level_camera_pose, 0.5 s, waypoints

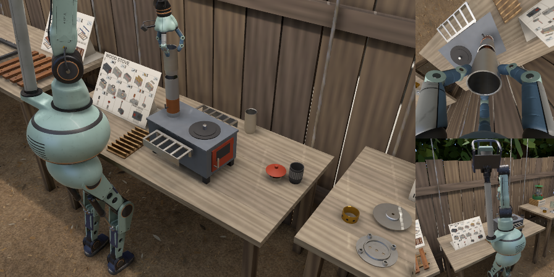R -156 734 1661, 10 99 -3, 22 0 98, 54, tips 0 -35 146, 30 17 146, -31 17 146. Base. Camera 1902, 0 58 81, 100 0 0
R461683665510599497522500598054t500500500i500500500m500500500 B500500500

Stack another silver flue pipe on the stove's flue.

R461686665510599497522500598040t500523492i472484487m528482486
